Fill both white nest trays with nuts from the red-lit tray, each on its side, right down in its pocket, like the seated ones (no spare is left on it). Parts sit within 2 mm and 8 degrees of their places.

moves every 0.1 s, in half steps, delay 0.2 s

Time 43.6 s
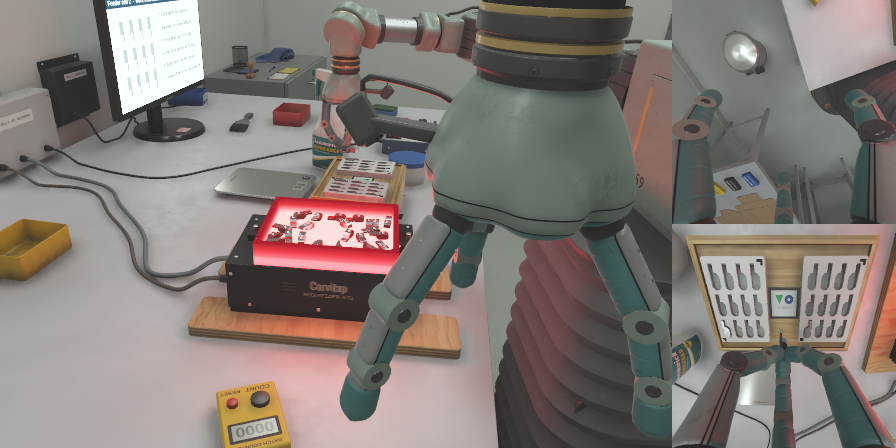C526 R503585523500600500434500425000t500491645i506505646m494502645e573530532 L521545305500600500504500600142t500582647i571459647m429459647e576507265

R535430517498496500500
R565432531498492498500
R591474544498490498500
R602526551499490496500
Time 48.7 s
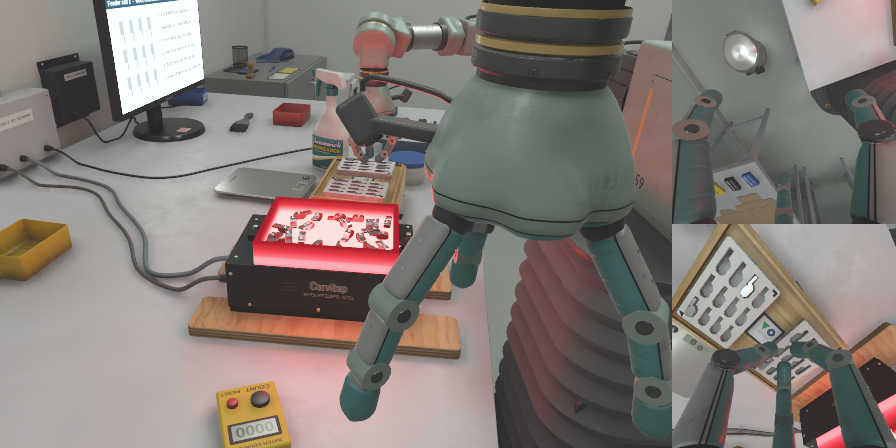C526 R517588512502600499518499402017t500483646i514508646m486508646e584530537 L521545305500600500505500600142t500582647i571459647m429459647e576507265

R473486389498380502500
R473488387498380502500
R473490389498380502500
R473490389498378502500
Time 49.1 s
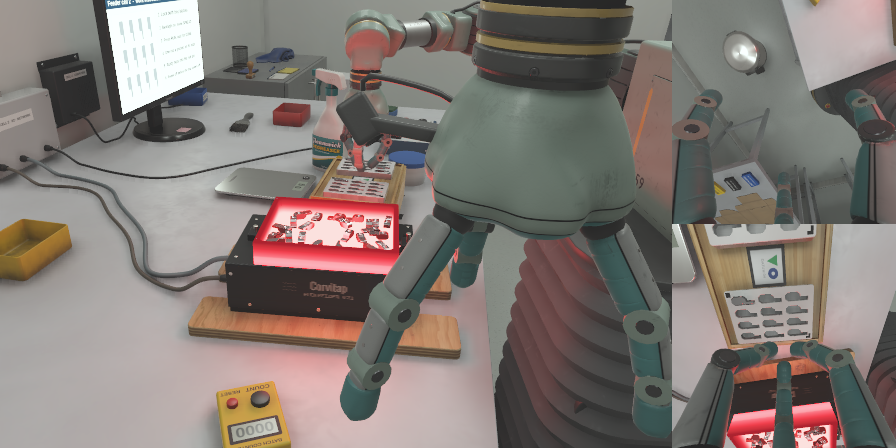C526 R512586494502600500576498435017t500483646i514508646m486508646e573527531 L521545305500600500505500600142t500582647i571459647m429459647e576507265

R473490389498378502500
R473490389498378502500
R473492389498378502500
R473494389498378502500
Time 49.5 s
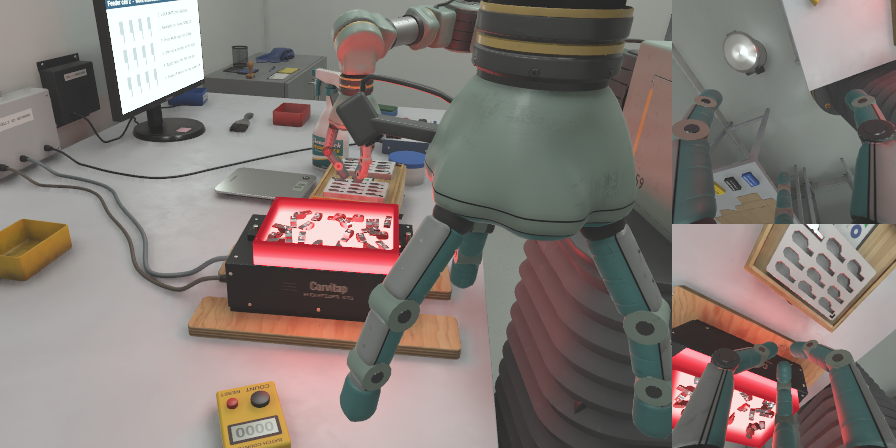C526 R507585475501600500600499498017t500483646i514508646m486508646e561523523 L521545305500600500504500600142t500582647i571459647m429459647e576507265

R473494389498378502500
R473494391498380502500
R473494391498380502500
R473496391498378502500
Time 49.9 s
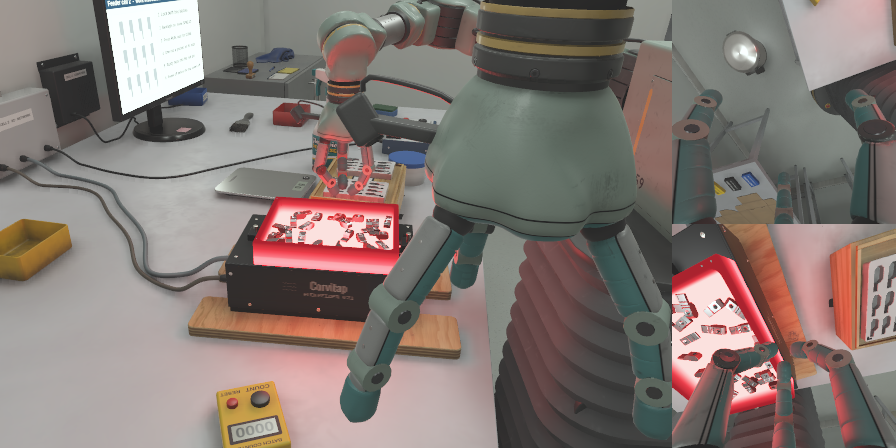C526 R502584457501600500579499562017t500483646i514508646m486508646e550520511 L521545304500600500504500600142t500582647i571459647m429459647e576507265

R473496389500378502500
R476498395500384502500
R478500406500396502500
R482502423500414502500
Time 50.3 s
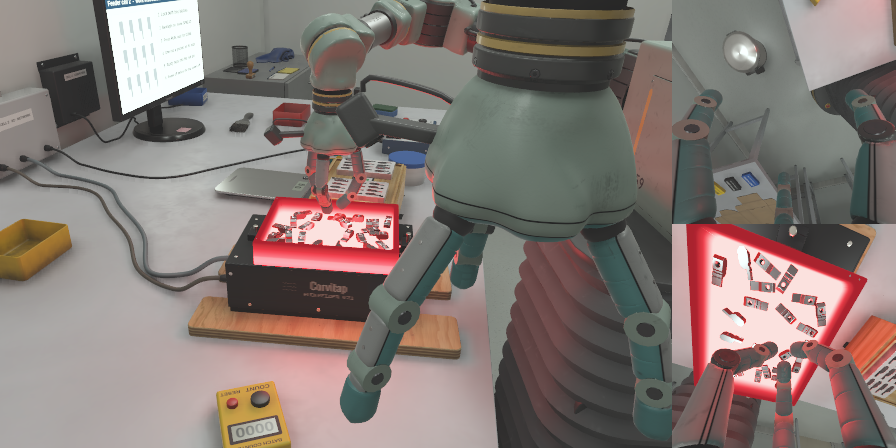C526 R497584439501600500522500598017t500483646i514508646m486508646e540517497 L521545304500600500504500600142t500582647i571459647m429459647e576507265

R485504440498432502500
R490504459498452502500
R495504475498468500500
hold
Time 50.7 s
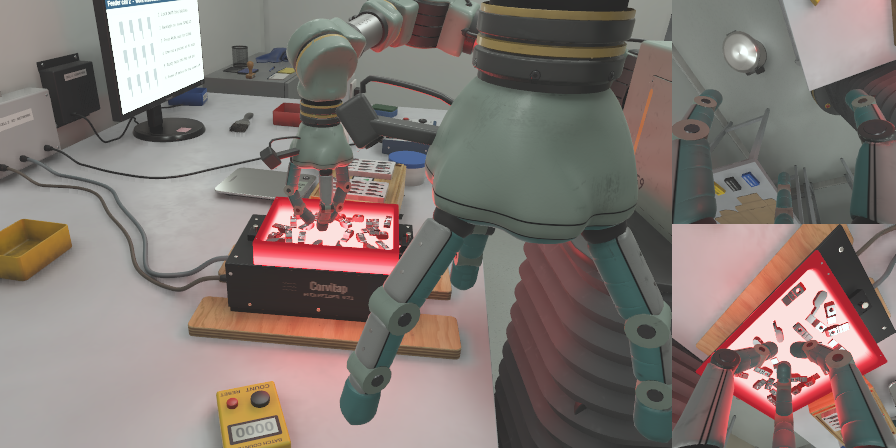C526 R493585426500600500475500597017t500483646i514508646m486508646e535516484 L521545304500600500504500600142t500582647i571459647m429459647e576507265

R501500494500492500500
hold
hold
hold
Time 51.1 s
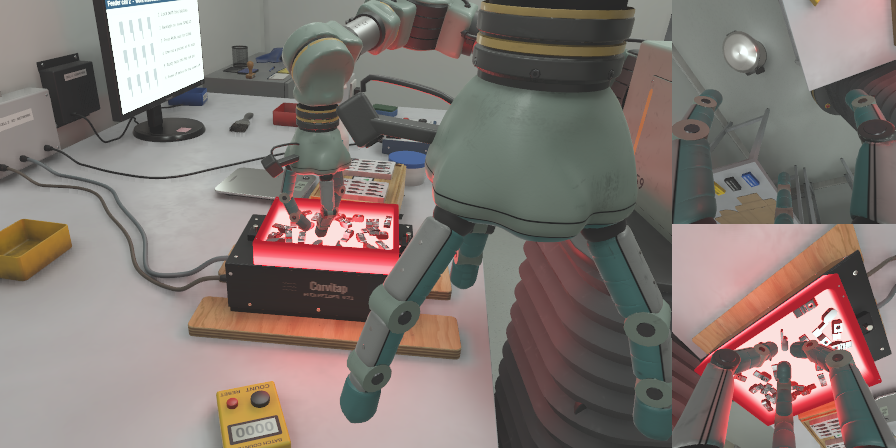C526 R493585424500600500465500594017t500483646i514508646m486508646e533516481 L521545304500600500505500600142t500582647i571459647m429459647e576507265

hold
hold
R503498505
R503498507
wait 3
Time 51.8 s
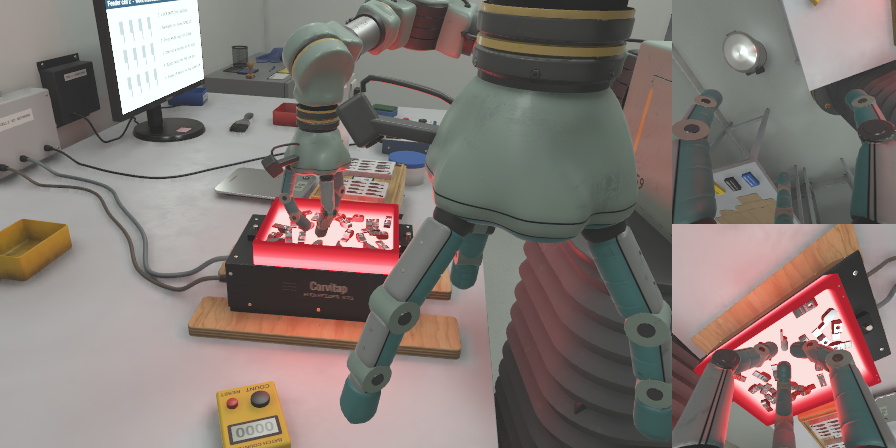C526 R493586424500600500465500594017t500483646i514508646m486508646e533516481 L521545304500600500504500600142t500582647i571459647m429459647e576507265

hold
R504510503
R504522503
R505528505
R504526503
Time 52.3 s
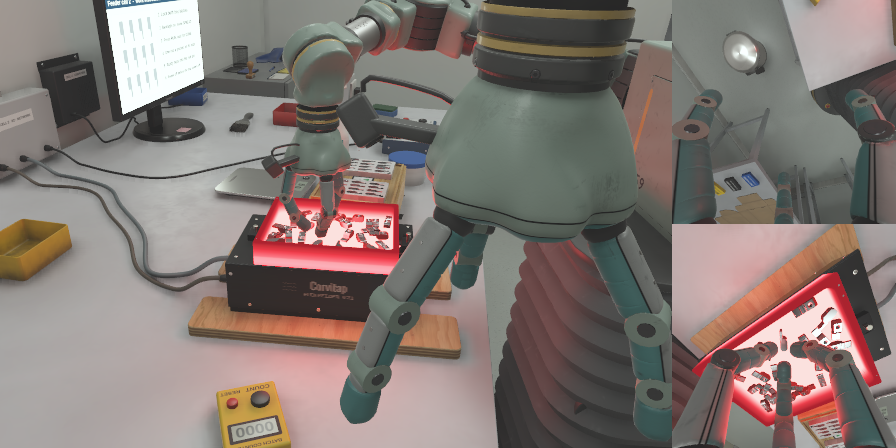C526 R493586424500600500465500594017t500483646i514508646m486508646e533516481 L521545304500600500504500600142t500582647i571459647m429459647e576507265

R504518503
Rt500504500i497498500m503498500
R502504502m504498500
Rt500505500i496498500m504498500
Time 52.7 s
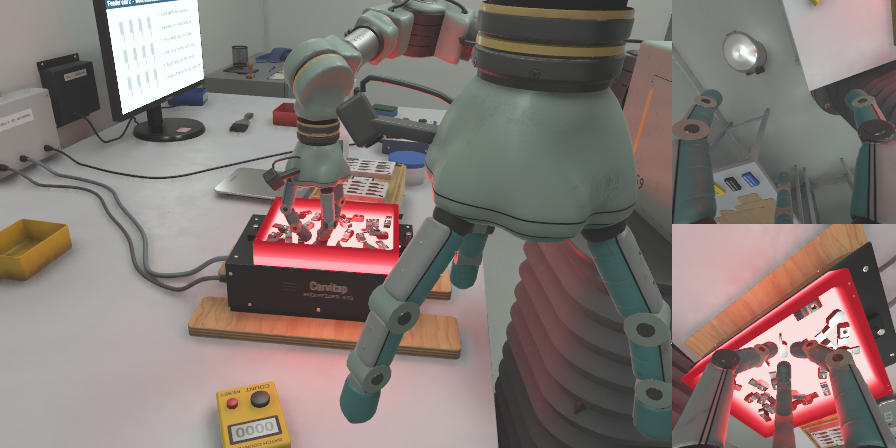C526 R493591425500600500465500594017t500483646i514508646m486508646e533519482 L521545304500600500504500600142t500582647i571459647m429459647e576507265

Rt500505500i496498500m504497500
Rt500504500i496498500m500499500
Rt500505500i496498500m499500500
Rt500505500i496498500
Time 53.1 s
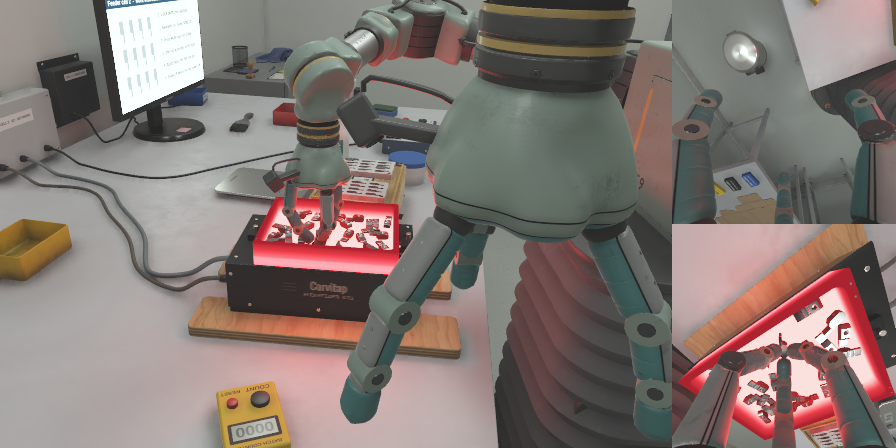C526 R493591425500600500465500594007t500489646i510506646m490506647e533520482 L521545304500600500504500600142t500582647i571459647m429459647e576507265

Rt500505500i496497500
Ri495497500
Rt500504497i495496496m506497497
R504500503t500508494i490493492m511494494
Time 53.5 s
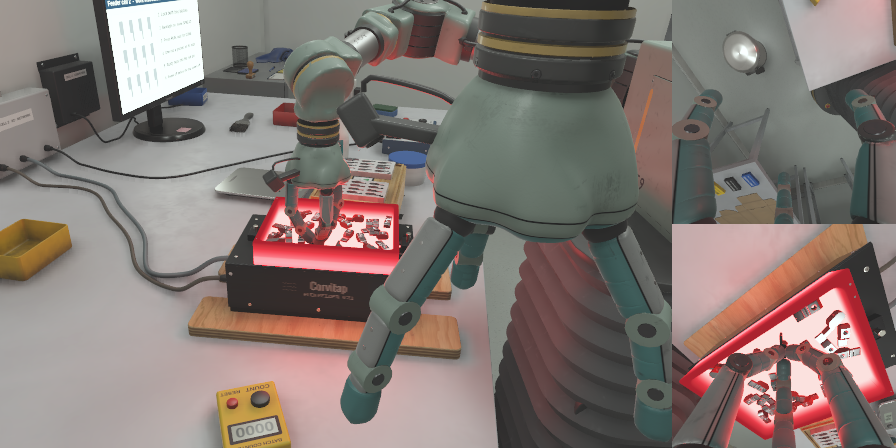C526 R493591424500600500465500594004t500493647i508505648m489506647e533520482 L521545304500600500504500600142t500582647i571459647m429459647e576507265

Rt500511493i486491489m514492492
Rt500509495i489492492m511494494
Rt500508496i490492493m509495495
Ri491492494m508496496
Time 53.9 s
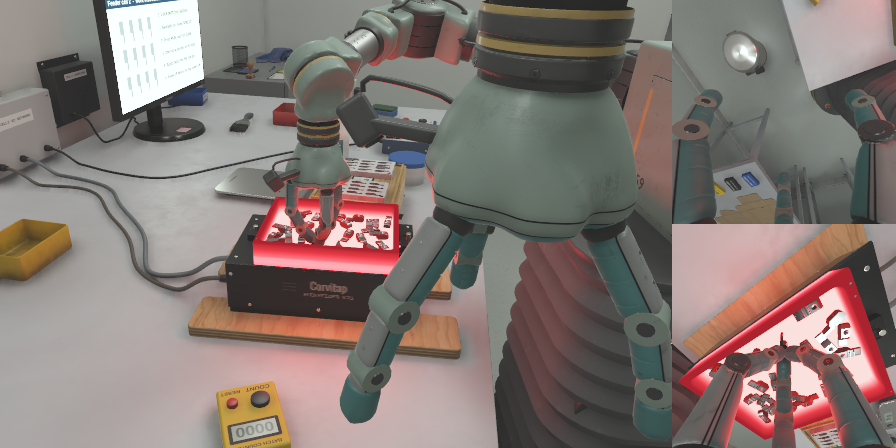C526 R493591425500600500465500594001t500493646i506506647m491505645e533520482 L521545304500600500504500600142t500582647i571459647m429459647e576507265

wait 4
R502492500
R502482500
R502468502
R502460502
R504462503
R504468503
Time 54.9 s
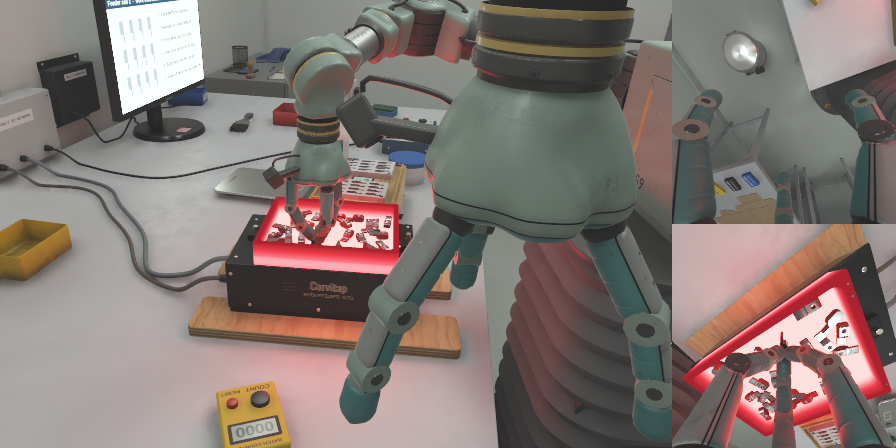C526 R493589424500600500465500593001t500493646i507506647m492505646e533518482 L521545304500600500504500600142t500582647i571459647m429459647e576507265

R504478501
R502484502
hold
hold
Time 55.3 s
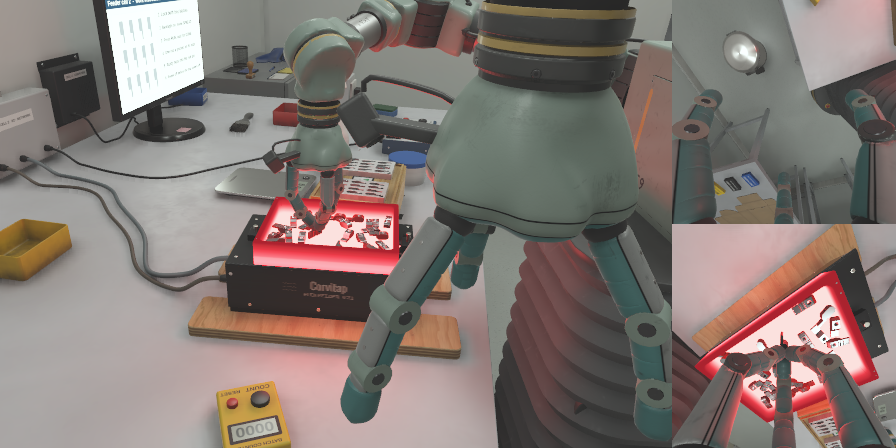C526 R493584425500600500465500594001t500493646i507506647m492505646e534515482 L521545304500600500504500600142t500582647i571459647m429459647e576507265

hold
hold
R506476511500512500500
R510456524500526500500
R515442548500554502500
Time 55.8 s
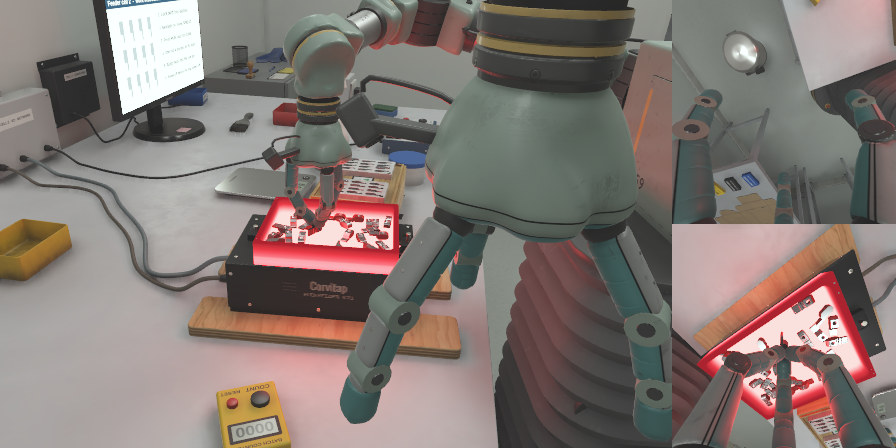C526 R493583425500600500465500594001t500493646i507506647m492505646e534515482 L521545304500600500504500600142t500582647i571459647m429459647e576507265

R523444570500578502500
R529452591500600500500
R531460602500612500500
R532470608500620500500
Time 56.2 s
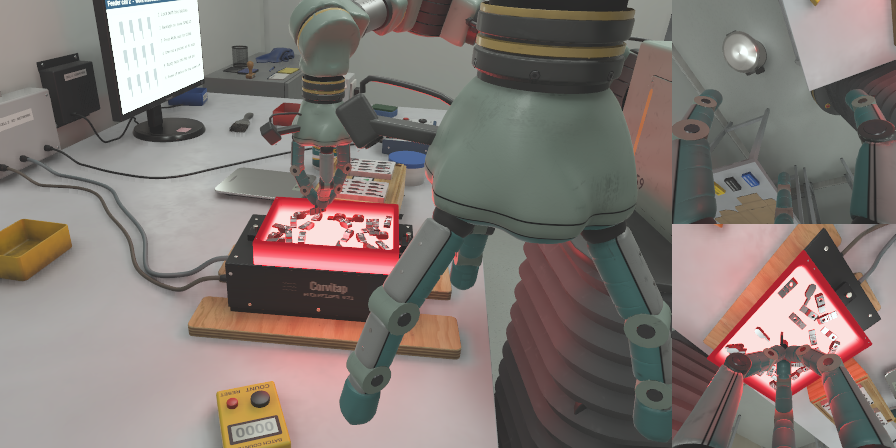C526 R495576430500600500488500599001t500493646i507506647m492505646e537511487 L521545304500600500504500600142t500582647i571459647m429459647e576507265

R532476608500622500500t500509495i489491492m509495494
R534484609498624500500t500510494i488490491m510494493
R534488609498624500500t500511494i487490491m511494493
R534492609500624500500
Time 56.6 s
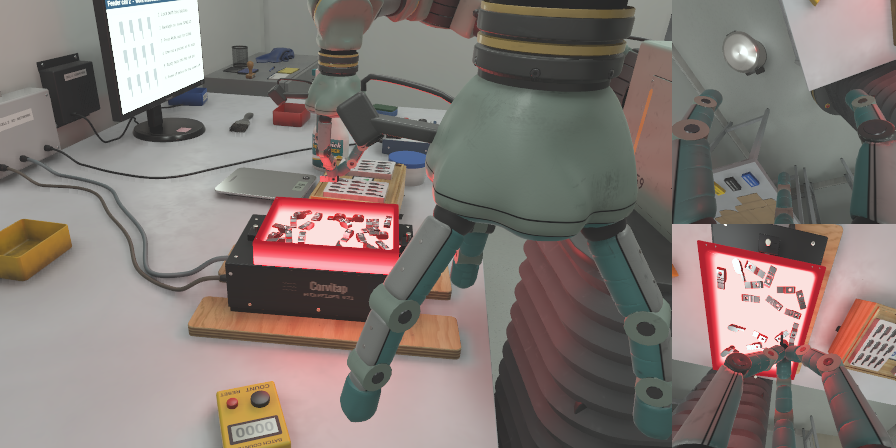C526 R500571447499600500551500586001t500493646i507506647m492504645e546509501 L521545304500600500505500600142t500582647i571459647m429459647e576507265

R534494609500624500500
R532498608500624500500
R532502608498624500500
R534506609498624500500
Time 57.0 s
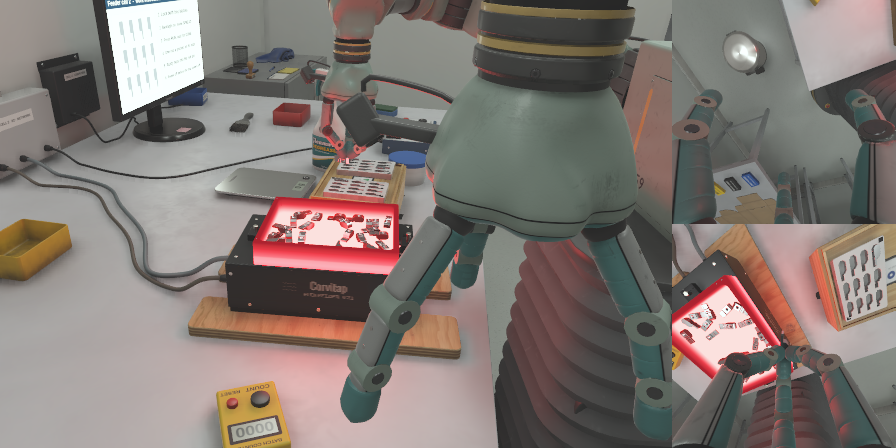C526 R505569465499600500594501534000t500493646i506506647m492504645e556512515 L521545304500600500504500600142t500582647i571459647m429459647e576507265

R534508609500624500500
R534512609500624500500
R532514608500624500500
R532518608498624500500
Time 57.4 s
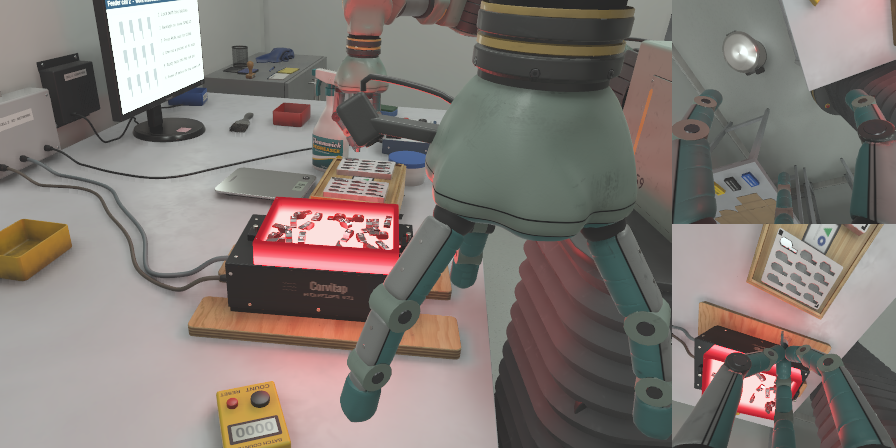C526 R510570482499600499594501465000t500493646i506506647m492504645e567516525 L521545305500600500504500600142t500582647i571459647m429459647e576507265

R532522606498624500500
R534528607498622500500
R534534607498622500500e561532532
R534544609498624500500
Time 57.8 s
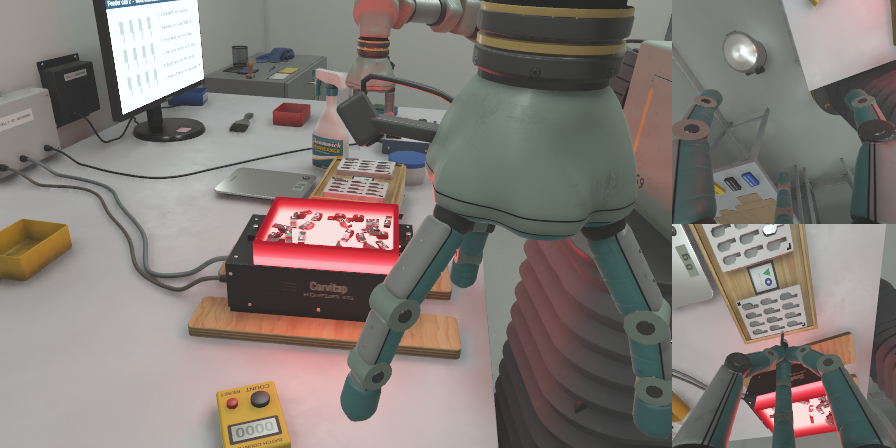C526 R515573500498600499549500413000t500493646i506506647m493504645e578522533 L521545305500600500504500600142t500582647i571459647m429459647e576507265

R533554604498622500500
R528564595498610500500
R525572580500594500500
R519570557500566500500t500509495i490491492m508496495
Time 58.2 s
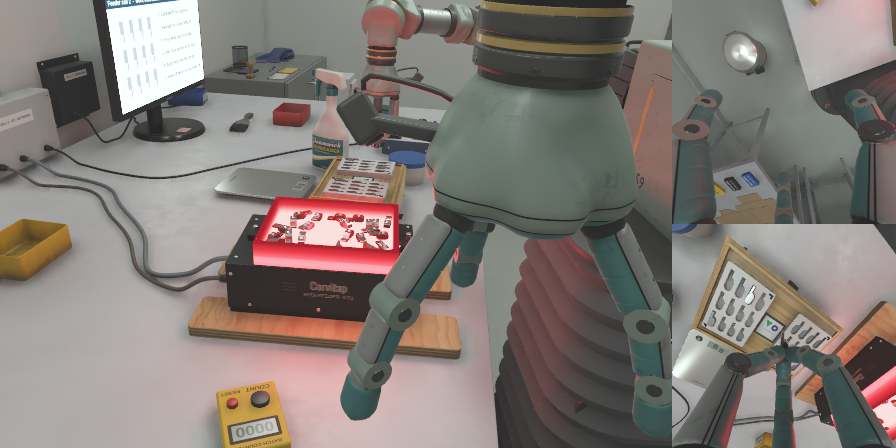C526 R520580517498600499482499402000t500493646i506507647m493504645e589528538 L521545305500600500504500600142t500582647i571459647m429459647e576507265

R513560535500542500500t500507496i492492494m506497496
R507542518500522500500
R503526507
hold
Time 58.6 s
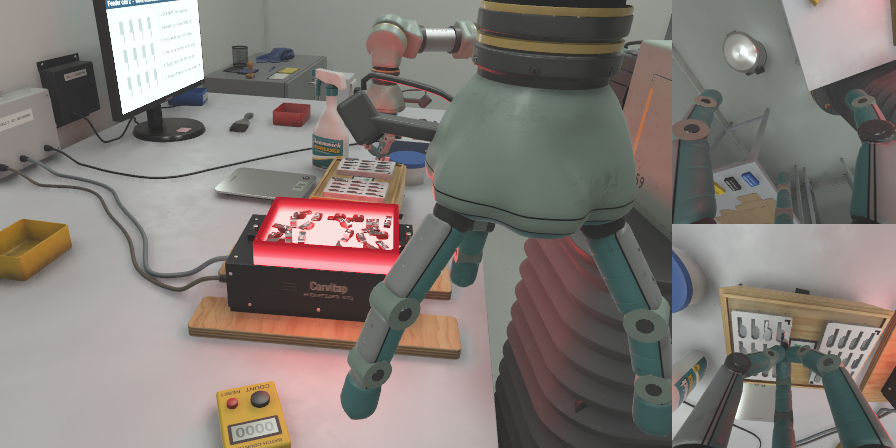C526 R524592528498600499442498418000t500493646i506507646m493504645e594534540 L521545305500600500504500600142t500582647i571459647m429459647e576507265

hold
hold
hold
hold
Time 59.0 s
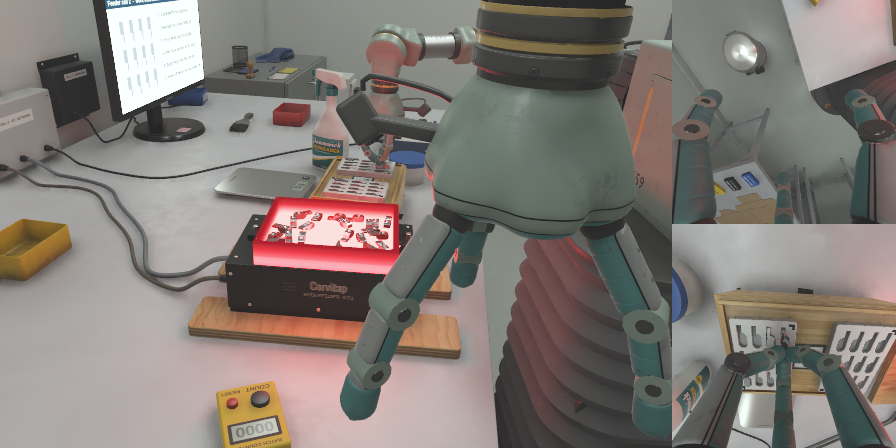C526 R524596529498600499439498421000t500493646i506506646m493504644e595535541 L521545305500600500504500600142t500582647i571459647m429459647e576507265

R502498498
R502498498498496498500
R500500500498488491500
R498500500496486489500
R496502499498490491500
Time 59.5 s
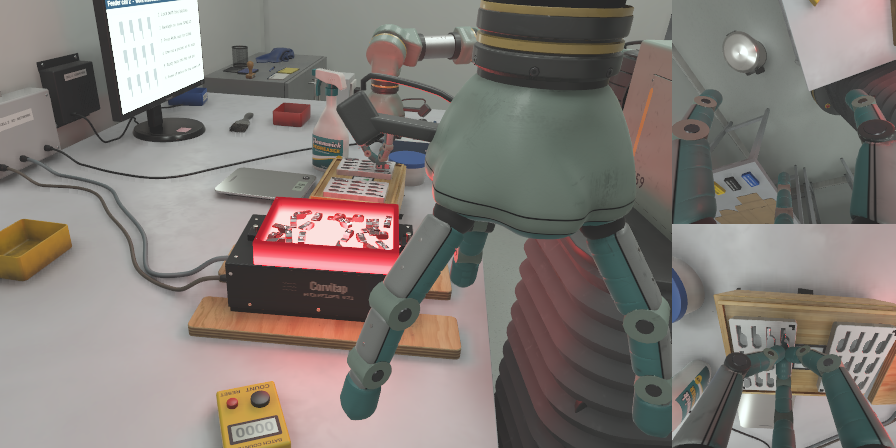C526 R524596529498600499439498421000t500493646i505507646m493503644e595535541 L521545305500600500505500600142t500582647i571459647m429459647e576507265

R500504500
R502506500t500508496i491491494m507497496
R502506498t500509496m507496496
R502508498m508496496
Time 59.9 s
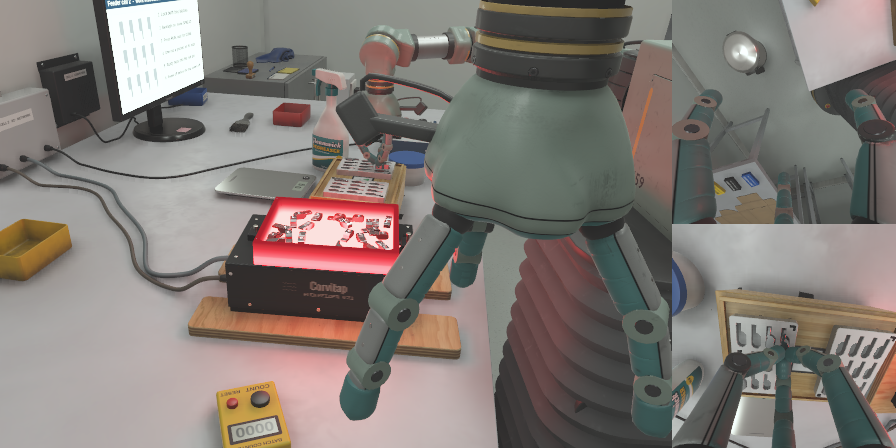C526 R523596529504600498444500417000t500493646i505507646m493503644e591534540 L521545305500600500504500600142t500582647i571459647m429459647e576507265

R502506498t500509495i491491493
R502506498
Rt500510495i489490492m509495495
Rt500510494i489489491m510495494
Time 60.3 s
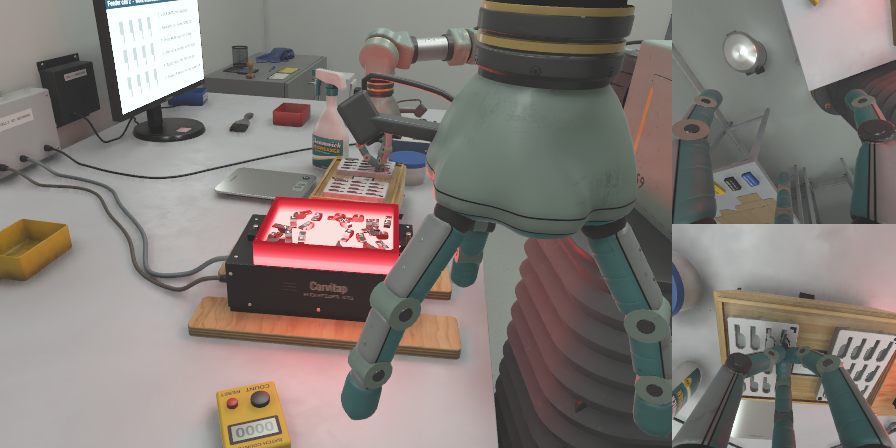C526 R523598529504600498444500417000t500493646i505507646m493503645e591535540 L521545305500600500505500600142t500582647i571459647m429459647e576507265

hold
hold
R502498500
R502492500
R502488500
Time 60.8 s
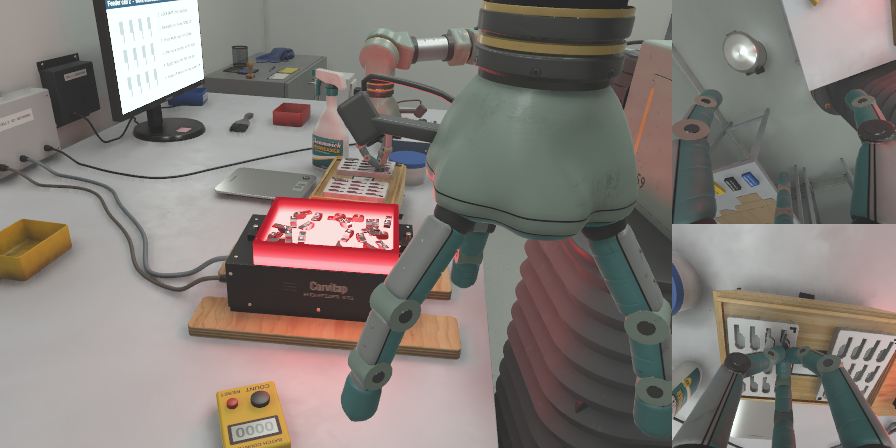C526 R523598529503600498444500417000t500493646i505507646m493503644e591535540 L521545305500600500505500600142t500582647i571459647m429459647e576507265

R502484500
R502484498
R502488498
R502492498
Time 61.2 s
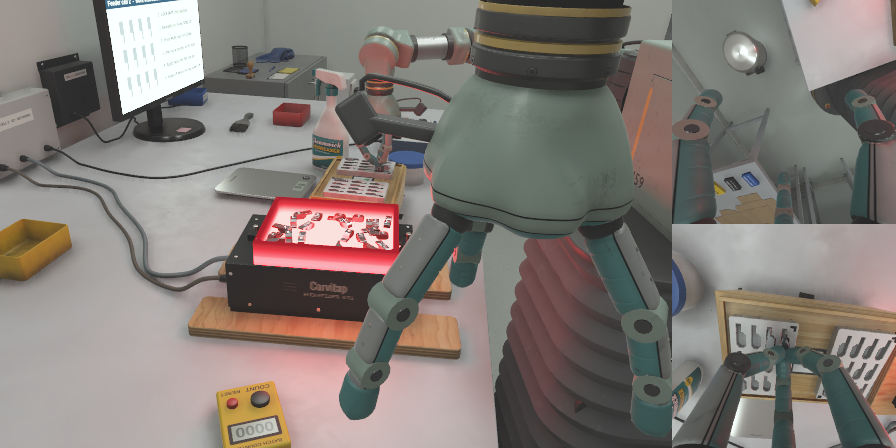C526 R523597529504600498444500417000t500493646i504507646m493503644e591534540 L521545305500600500505500600142t500582647i571459647m429459647e576507265

hold
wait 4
R503496496
hold
hold
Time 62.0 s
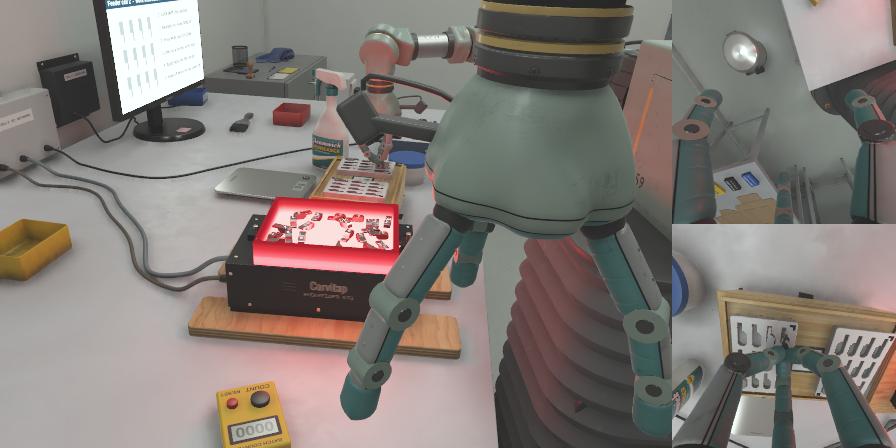C526 R523596529504600498444500417000t500493646i504507646m493503644e591534540 L521545305500600500504500600142t500582647i571459647m429459647e576507265

hold
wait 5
R501476496
R498452489500498500500
R494422470500496500500
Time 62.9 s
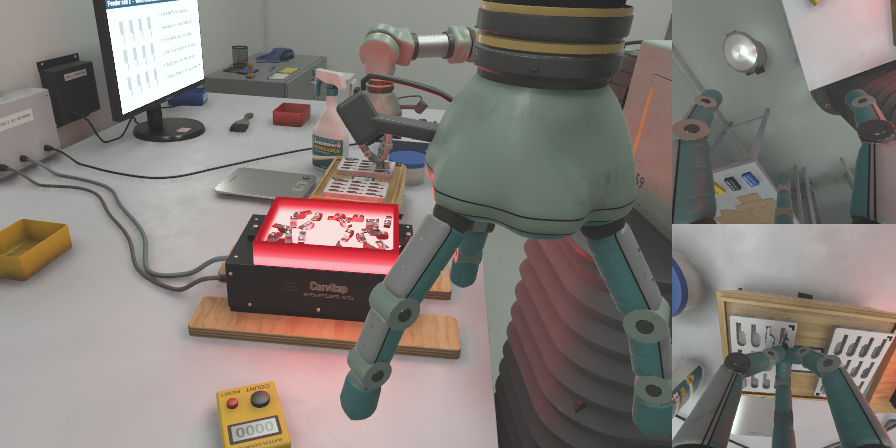C526 R523595529504600498444500417000t500493646i504507646m493503644e591534540 L521545305500600500504500600142t500582647i571459647m429459647e576507265

R488406449500494500500e468458486
R479402418500492502500
R471406397500490502500
R467418375500488502500
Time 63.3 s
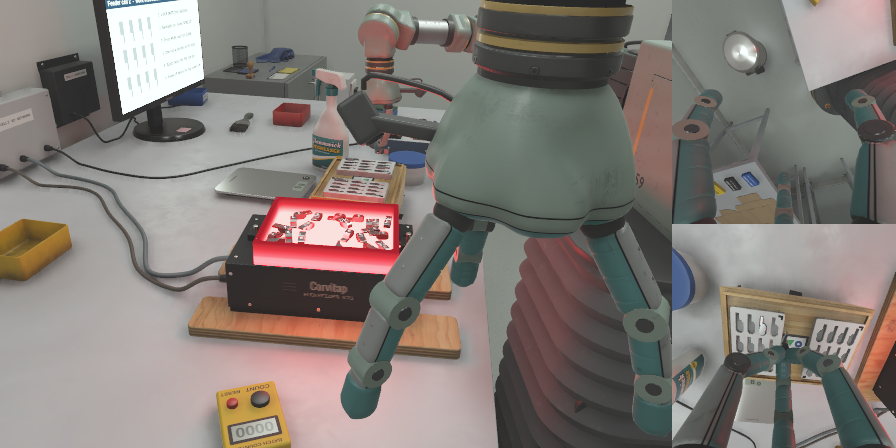C526 R522584524503600498446500416000t500493646i504507646m493503644e590531539 L521545305500600500505500600142t500582647i571459647m429459647e576507265

R465432367500486502500
R463448358500486502500
R463460356500486502500
R462472352500486502500
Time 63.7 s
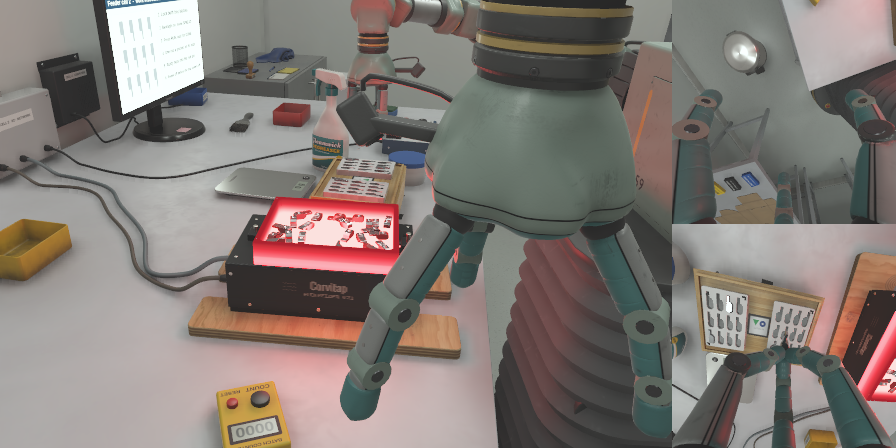C526 R516571504502600498452499413000t500493646i504507646m493503644e580523534 L521545305500600500505500600142t500582647i571459647m429459647e576508266

R460480351499486504500
R460490350497484504500
R460498351497484504500
R460508351497484504500
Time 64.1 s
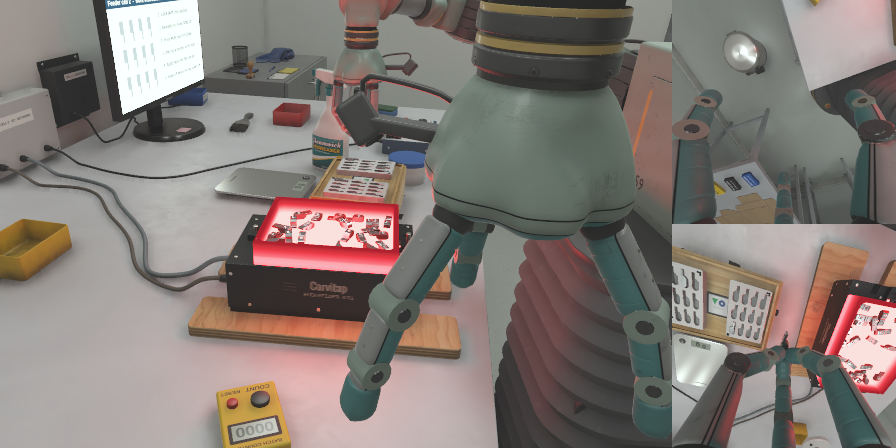C526 R509567480501600498459499409000t500493646i504507646m493503644e565519525 L521545305500600500505500600142t500582647i571459647m429459647e576508266

R461520354500486502500
R463536356500486502500
R466550363499486504500
R470562384497488504500
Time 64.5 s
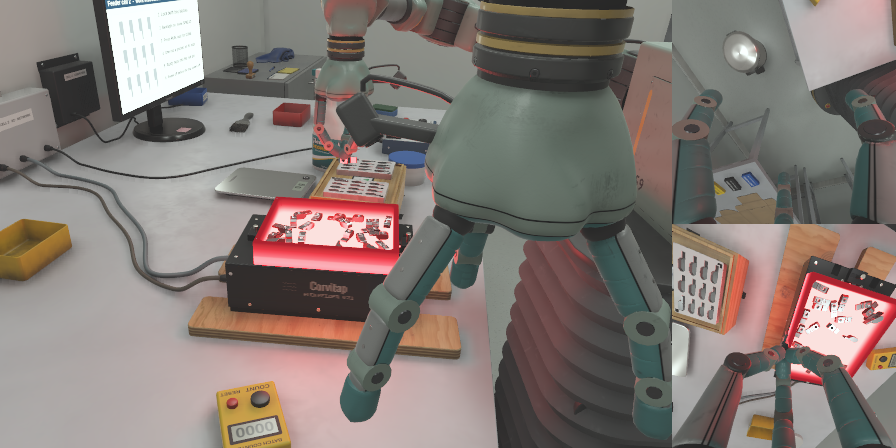C526 R501569456500600498467498406000t500493646i504507646m493503644e550519511 L521545304500600500504500600142t500582647i571459647m429459647e576508266

R477570410497490504500
R485566442
R494558468
R499542485
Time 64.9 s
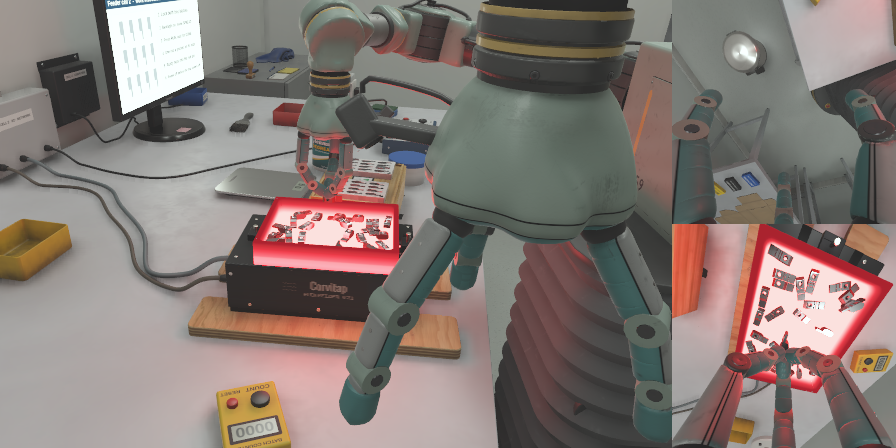C526 R496579438499600498473498404000t500493646i504507646m493503644e539524497 L521545304500600500504500600142t500582647i571459647m429459647e576508265

R501526496
R502512498
hold
hold
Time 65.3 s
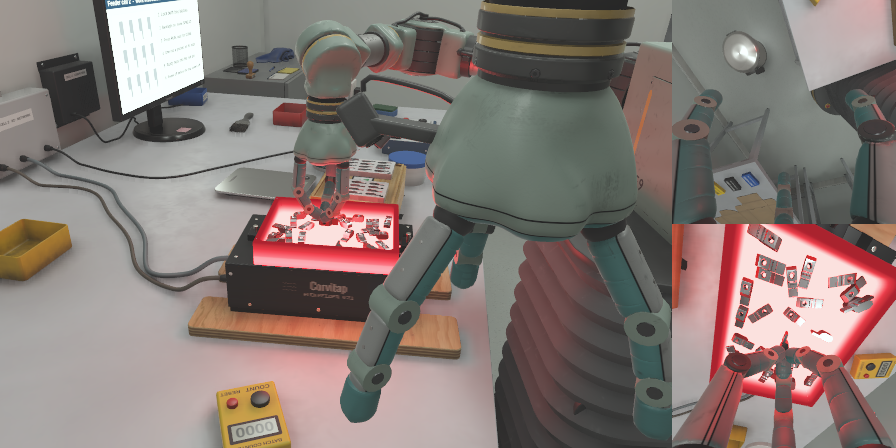C526 R495586435499600497474497404000t500493646i504507646m493503644e536530494 L521545304500600500505500600142t500582647i571459647m429459647e576508265

R502498502
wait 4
R503498505
hold
hold
hold
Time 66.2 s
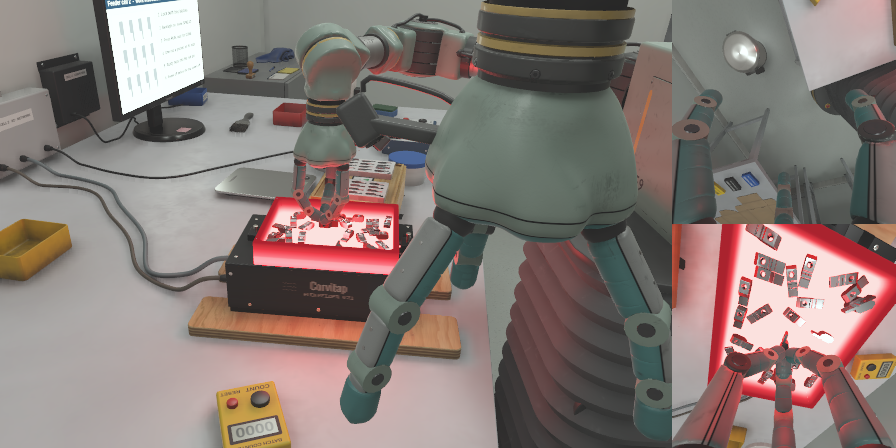C526 R495587435499600497474497404000t500493646i504507646m493503644e536531494 L521545304500600500504500600142t500582647i571459647m429459647e576508265

hold
R502506502
R502514502
R502518502
R502514502
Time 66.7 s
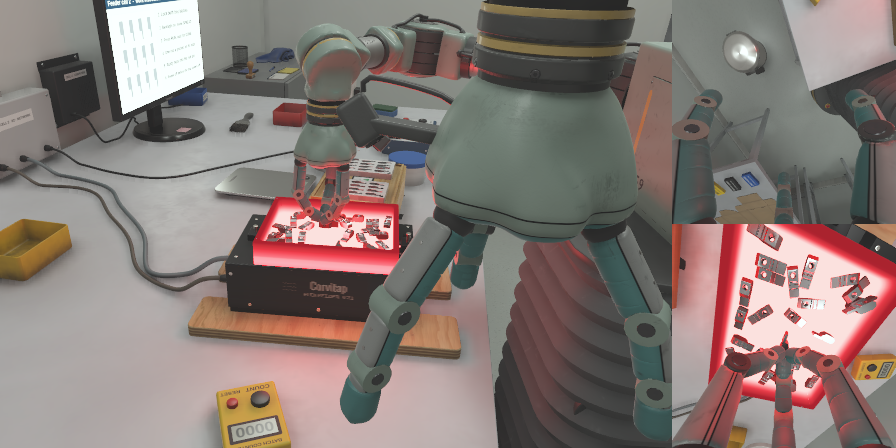C526 R495587435499600497474497404000t500493646i504507646m493503644e537531494 L521545304500600500505500600142t500582647i571459647m429459647e576508265

R504510503
R504506503t500510495i489490492
Rt500506497i493492495m506497497
Rt500499499i501497498m500501500
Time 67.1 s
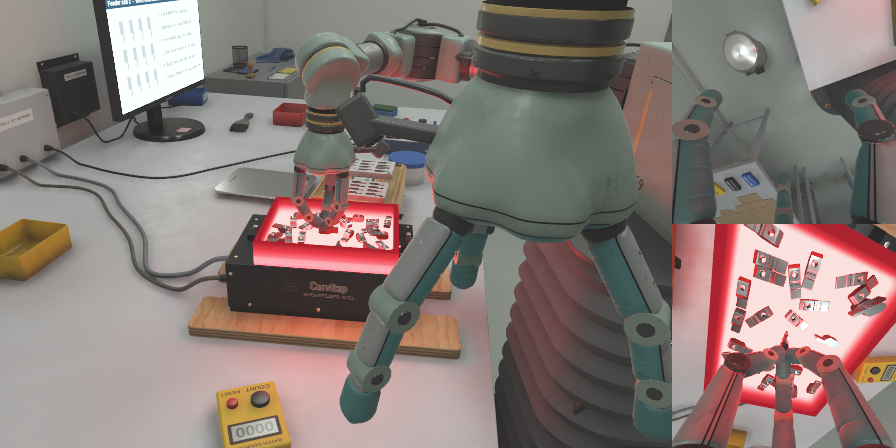C526 R495590435499600497474497404000t500493646i504507646m493503644e536533494 L521545304500600500504500600142t500582647i571459647m429459647e576508265

Rt500494500i507500500m495504502
Rt500493501i507501501
Rt500495501
Rt500495501i505503501m496503501
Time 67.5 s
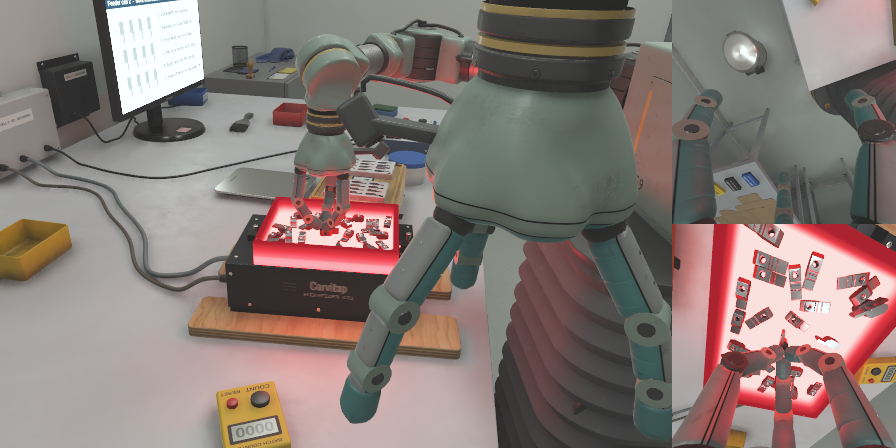C526 R495590435499600497474497404004t500490646i508505645m491505645e537533495 L521545304500600500505500600142t500582647i571459647m429459647e576508265

R502496500i504502500m496502501
R502492500
R502484500
R502476502
